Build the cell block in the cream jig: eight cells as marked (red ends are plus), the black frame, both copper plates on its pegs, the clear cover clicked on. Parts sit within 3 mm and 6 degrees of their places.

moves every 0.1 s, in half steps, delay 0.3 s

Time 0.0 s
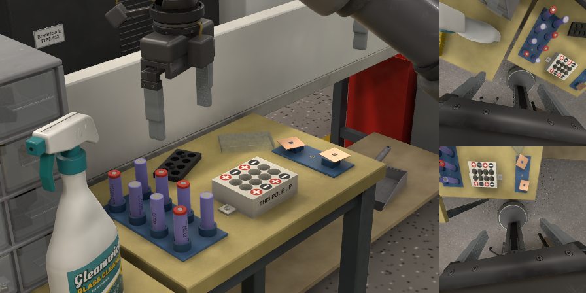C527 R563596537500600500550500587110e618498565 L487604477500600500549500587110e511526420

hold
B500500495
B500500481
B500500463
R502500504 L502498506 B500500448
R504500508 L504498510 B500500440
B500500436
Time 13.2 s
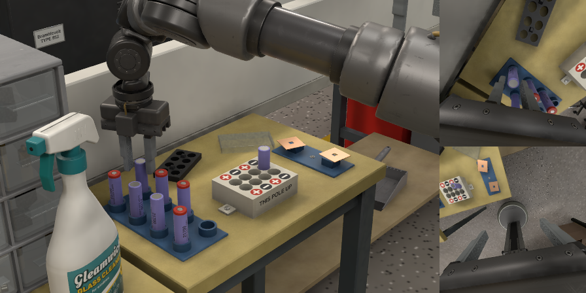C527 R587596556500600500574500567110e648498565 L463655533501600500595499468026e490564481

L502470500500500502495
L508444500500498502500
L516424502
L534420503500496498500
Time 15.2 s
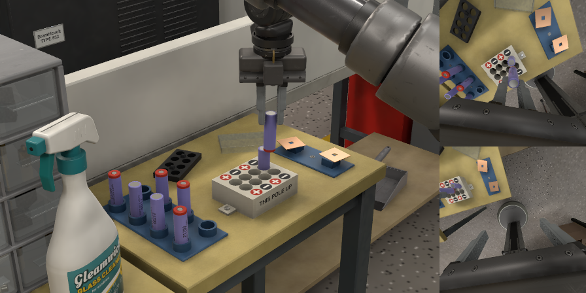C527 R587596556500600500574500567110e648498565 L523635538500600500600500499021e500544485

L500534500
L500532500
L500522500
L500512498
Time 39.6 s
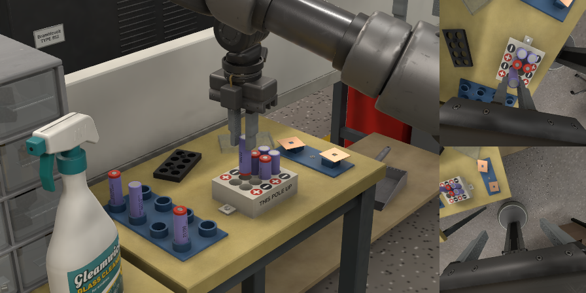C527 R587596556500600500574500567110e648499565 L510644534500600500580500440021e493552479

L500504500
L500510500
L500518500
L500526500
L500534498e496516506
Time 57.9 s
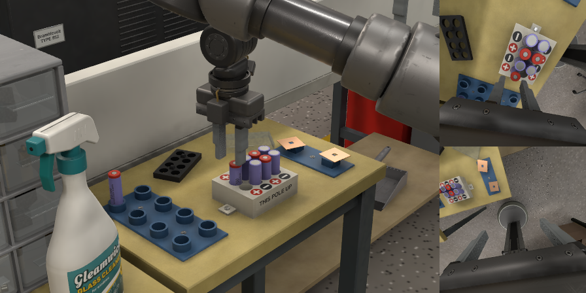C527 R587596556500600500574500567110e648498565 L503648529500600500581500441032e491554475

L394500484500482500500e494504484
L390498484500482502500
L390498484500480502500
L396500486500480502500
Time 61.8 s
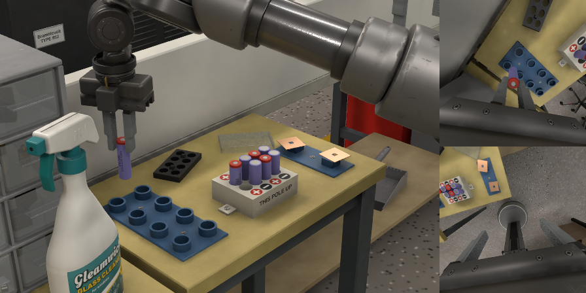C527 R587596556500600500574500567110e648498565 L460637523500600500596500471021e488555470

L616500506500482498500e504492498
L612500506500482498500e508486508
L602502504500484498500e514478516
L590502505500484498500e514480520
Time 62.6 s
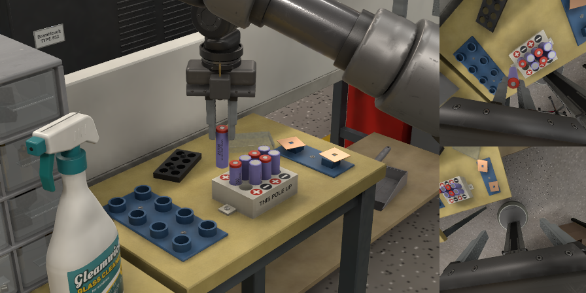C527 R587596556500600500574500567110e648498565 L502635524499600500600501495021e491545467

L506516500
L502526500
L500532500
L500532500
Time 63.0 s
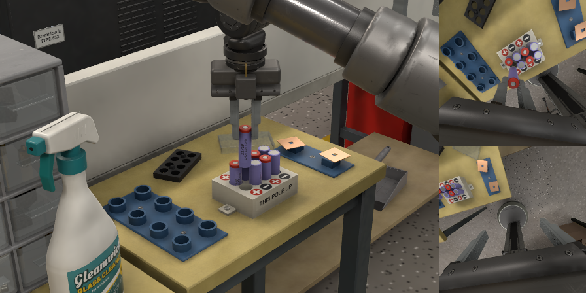C527 R587596556500600500574500567110e648498565 L510635525500600500600500500021e492545470

L500526500
L500518500
hold
hold
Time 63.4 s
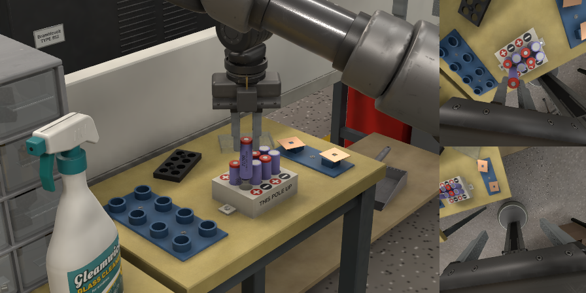C527 R587596556500600500574500567110e648498565 L511641525500600500600500500021e491549471

hold
hold
L500504500
L500510500
L500520500
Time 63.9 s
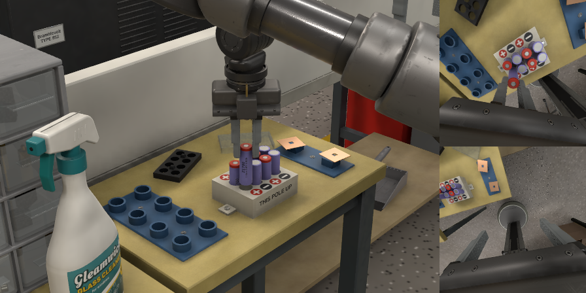C527 R587596556500600500574500567110e648498565 L510644525500600500600500500021e490551472

L500528500
L500534500
L500534500
L502528500e500512510
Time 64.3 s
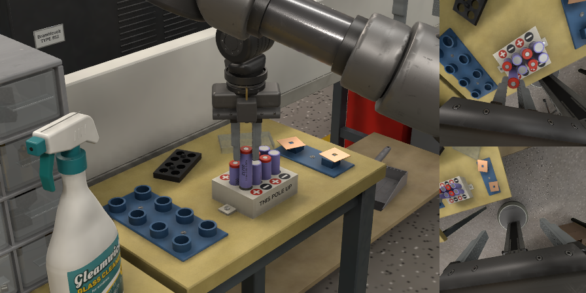C527 R587596556500600500574500567110e648498565 L510646525500600500600500500021e490552472

L502520500
L500510500
hold
L500500500
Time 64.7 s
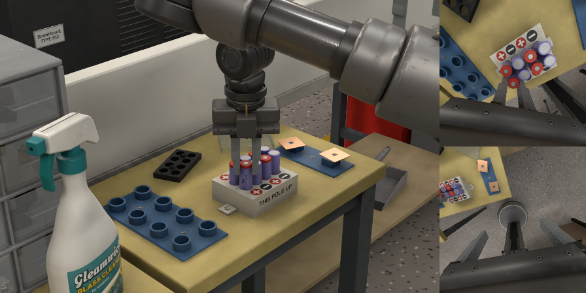C527 R587596556500600500574500567110e648498565 L510653525500600500600500500021e489557474

hold
hold
hold
L502500500500500500511
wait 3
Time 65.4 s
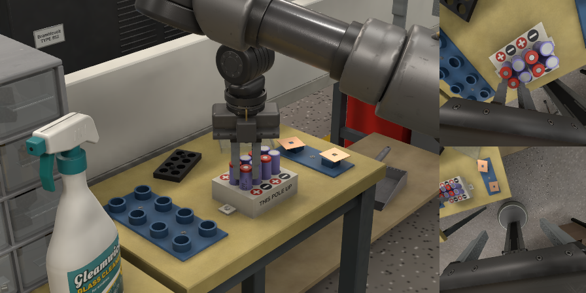C527 R587596556500600500574500567110e648498565 L510654525500600500600500500021e489557475

L500496500
L500492500
L500486498
L500478498
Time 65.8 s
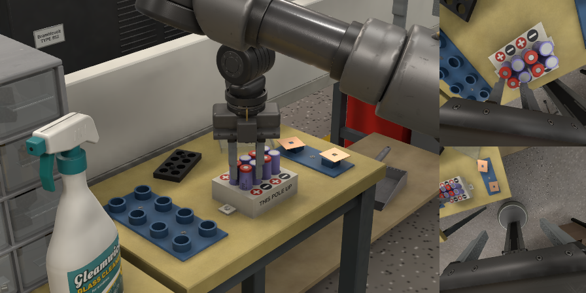C527 R587596556500600500574500567110e648498565 L511654525500600500600500500032e489557475

L498476502
L494482508
L484490518500504500537
L472496532500510500500
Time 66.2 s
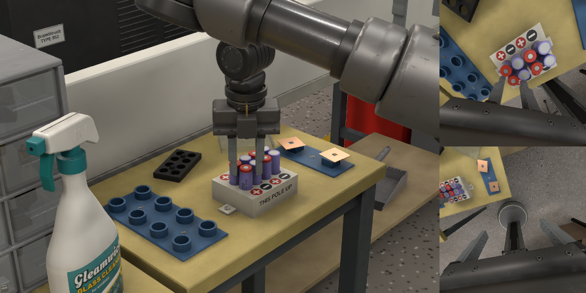C527 R587596556500600500574500567110e648498565 L511652525500600500600500500032e489556474

L457500551500514500500
L441500569500518500500
L431502581500522502500e529504564
L427506585500524502500e537508575
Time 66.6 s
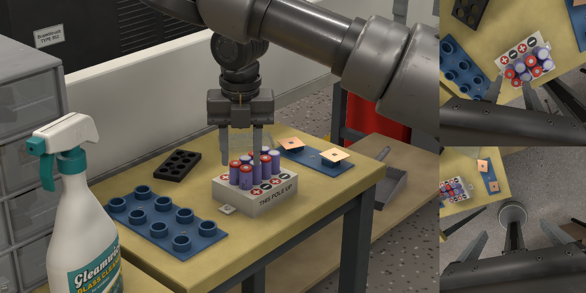C527 R587596556500600500574500567110e648498565 L507649529500600500600500497050e490554475

L427516585500524502500
L431534581500524500500e539558583
L439546571502522502500e541574583
L449552557502518502500e543578573
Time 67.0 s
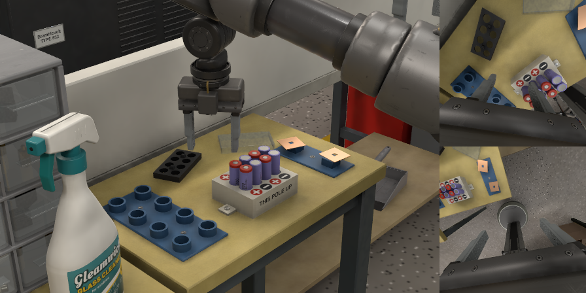C527 R587596556500600500574500567110e648498565 L494650544500600499598500482069e496556488

L463542543502514502500
L476530528500510502500
L486516516500506502500
hold
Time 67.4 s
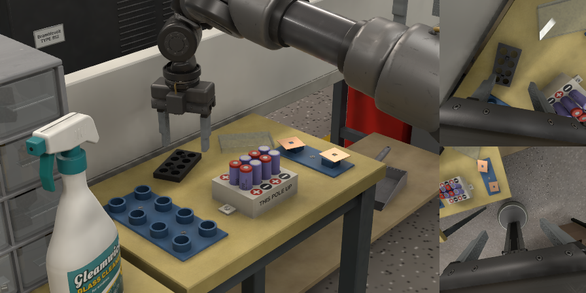C527 R587596556500600500574500567110e648498565 L481658559501600500594499467069e505569504

L498502502
hold
hold
L500500498
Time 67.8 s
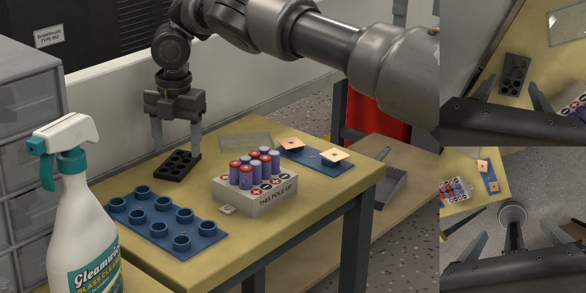C527 R587596556500600500574500567110e648498565 L478662564500600500592500462069e511576511

L502500496
L502506496
L502516498
L500528498e502528504
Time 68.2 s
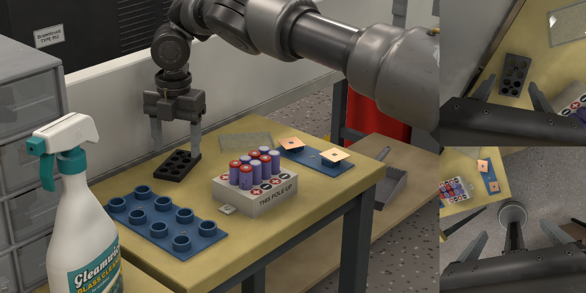C527 R587596556500600500574500567110e648498565 L478662564500600500593500462069e511576511

L500534500e504534506
L500530500
L500518500
L500508498
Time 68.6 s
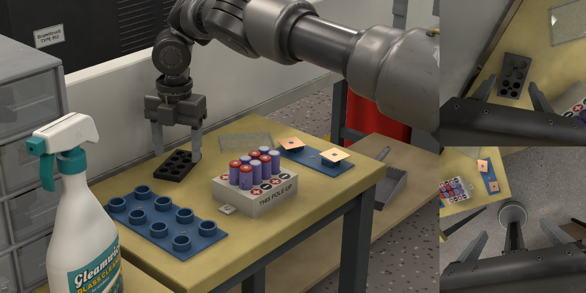C527 R587596556500600500574500567110e648498565 L478665563500600500593500462069e510579511

hold
hold
L500498502500500500460
L500498502500500500460
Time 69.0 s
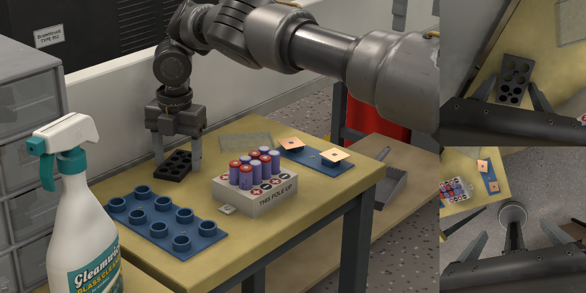C527 R587596556500600500574500567110e648498565 L478670563500600500593500462069e511583511

L500500500500500500460
L500500498500500500460
L500500500500500500490
L500500500500500500490
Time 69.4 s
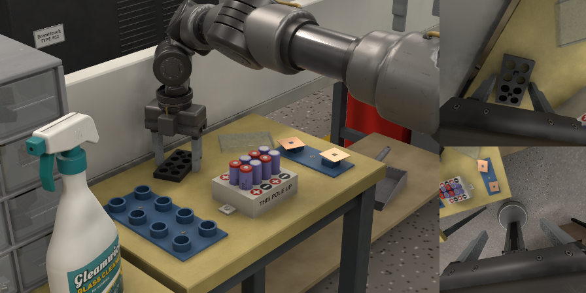C527 R587596556500600500574500567110e648498565 L478670563500600500593500462065e511583512

L500498500500500500490
L500486500
L502470498
L510444494500502500500
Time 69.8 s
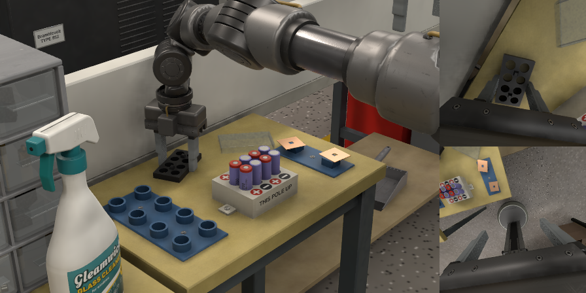C527 R587596556500600500574500567110e648498565 L478670563500600500593500462055e511583512

L520426486500504500500
L536418471500510498500
L555426457500516498500
L573448445500520500500
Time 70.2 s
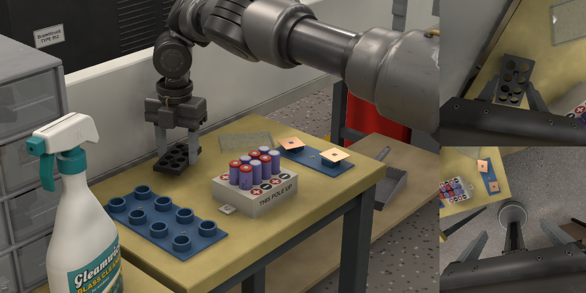C527 R587596556500600500574500567110e648498565 L479664563500600500592500462055e509578510

L585472437500524500500e459454427
L589492433498526498500
L589498435498526498500
L579502443498526498500
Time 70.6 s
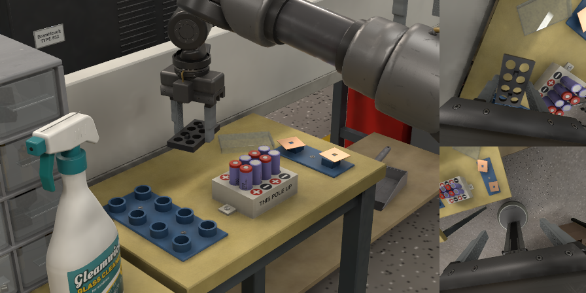C527 R587596556500600500574500567110e648498565 L489649555499600500588501453055e500563496

L565502453498522498500
L551502463498518498500
L538502473500514498500
L522502484
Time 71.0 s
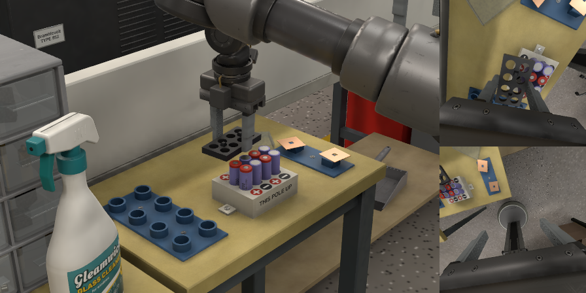C527 R587596556500600500574500567110e648498565 L506648542499600500578501437055e494559485

hold
L502500498
hold
hold
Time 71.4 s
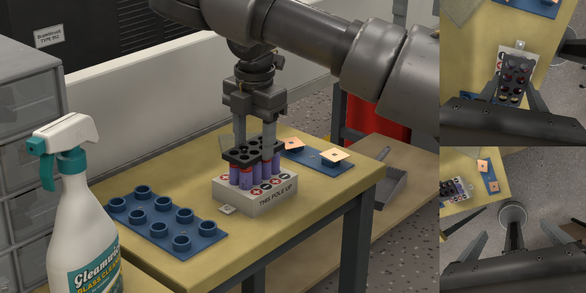C527 R587596556500600500574500567110e648498565 L515648535500600500571500430055e492558482

hold
L500500500500502500500
L502502500
L502506500
L502508502
L500508502
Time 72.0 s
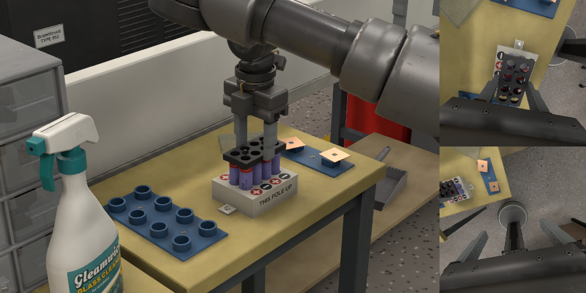C527 R587596556500600500574500567110e648498565 L515648535500600500571500429055e492558482

L500510500
L500510498e502500504
L500510498
L502512500
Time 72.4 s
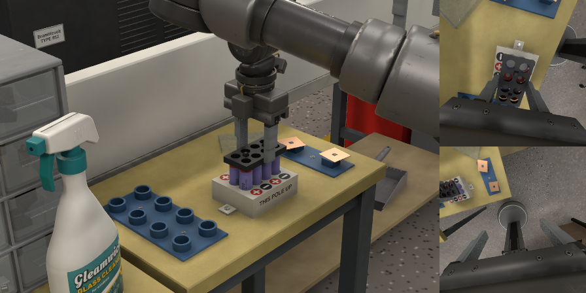C527 R587596556500600500574500567110e648498565 L515650536500600500570500429055e492559483

L502512500
L500510500
hold
hold
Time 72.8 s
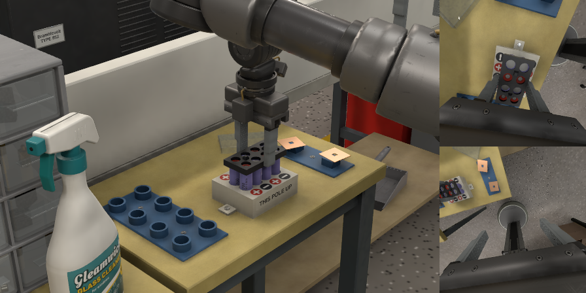C527 R587596556500600500574500567110e648498565 L515651535499600500570500429055e493560483

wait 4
L502510498
L502514498
L500520498
L500524498
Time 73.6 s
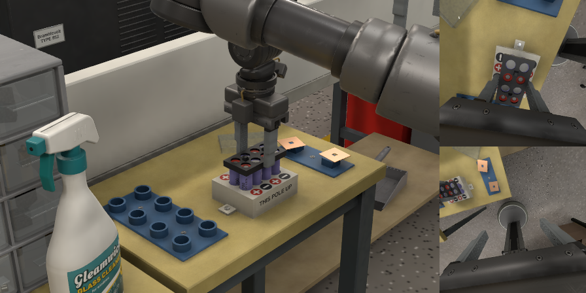C527 R587596556500600500574500567110e648498565 L515652536499600500571500429055e493560484

L500528498
L500532500
hold
hold
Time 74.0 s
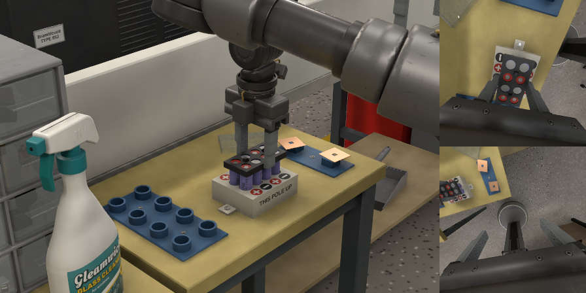C527 R588596556500600500574500567110e648498565 L515652535499600500571501429055e493561484

hold
hold
hold
hold
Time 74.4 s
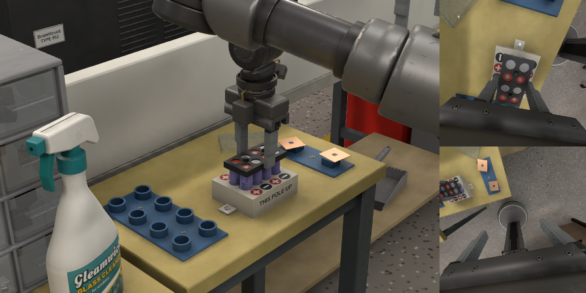C527 R588596556500600500574500567110e648498565 L515652535499600500571500429055e493561484

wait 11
L500526500
L500520500
L500512500
L500504500
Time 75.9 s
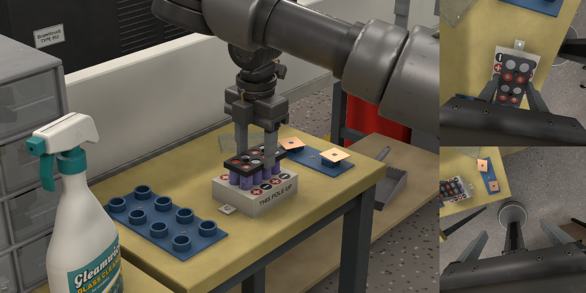C527 R588596556500600500574500567110e648498565 L515652535500600500571500429055e492561484

L500500500
L500500500500500500512
hold
hold
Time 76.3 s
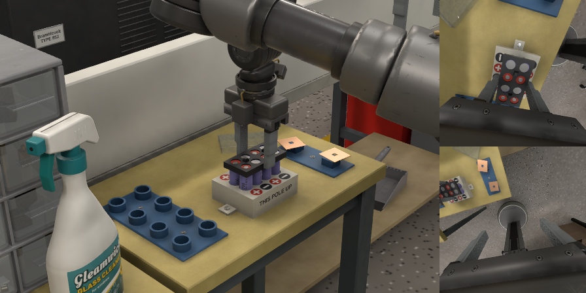C527 R587596556500600500574500567110e648498565 L515652535500600500571500429055e492561484

hold
hold
L500496500
L500490500
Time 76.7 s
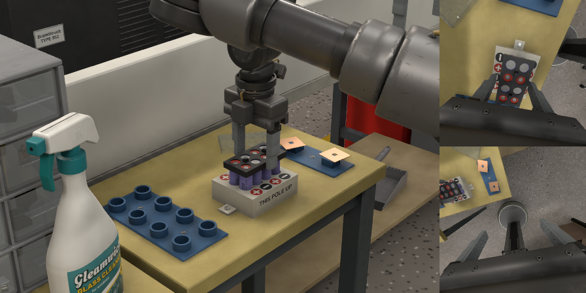C527 R587596556500600500574500567110e648498565 L515652535500600500571500429067e492561484

L502480500
L502474500
L502476502e508472498
L502484506500502500491e512474506
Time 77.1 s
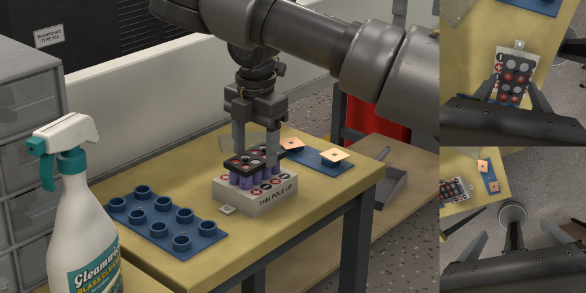C527 R587596556500600500574500567110e648498565 L515651536500600500571500429067e492560483

L510492522500506500500
L519498540500510500500
L531502564500514500500
L539502583500520500500
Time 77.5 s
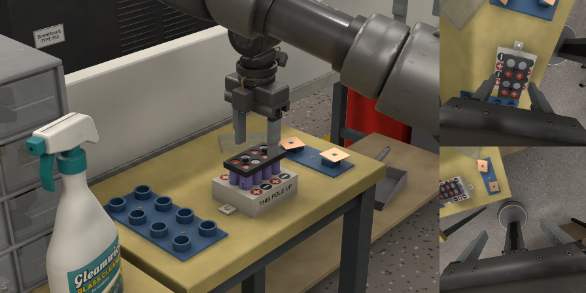C527 R587596556500600500574500567110e648498565 L515646536500600500570500428067e494555483

L545504595500524500500
L548512601500526500500
L547530597500526500500e575522587
L541548587500524500500e575532581
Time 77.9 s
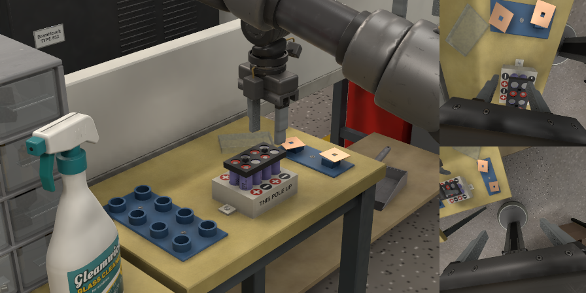C527 R587596556500600500574500567110e648498565 L522646551500600500561500421058e501556494

L535556575502522500500
L527556560502518502500
L519544542502514502500
L510528524502508500500
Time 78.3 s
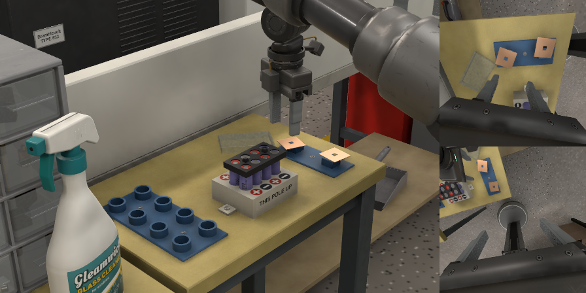C527 R587596556500600500574500567110e648498565 L532654570500600499545499411058e516560513

L504512512502504500500
hold
hold
hold
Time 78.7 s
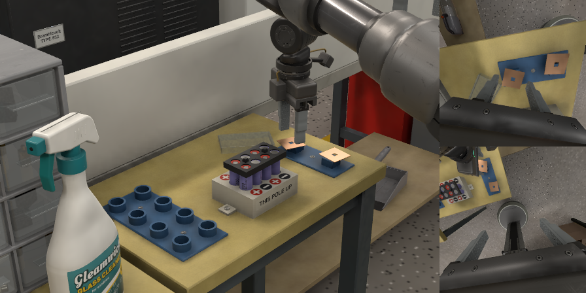C527 R587596556500600500574500567110e648498565 L535661578500600500538500407058e526568521

hold
L500500498
L500502496
L500508494
L500514496
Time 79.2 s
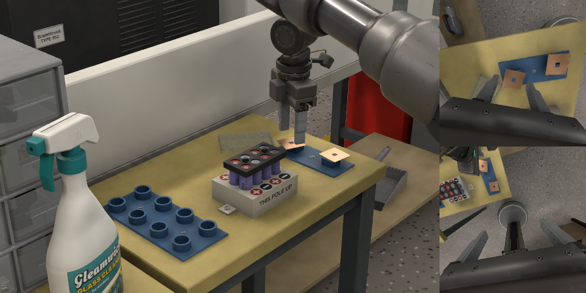C527 R587596556500600500574500567110e648498565 L535662578500600500537500407058e526568521

L500516498
L500518498
L500512500
L500506500
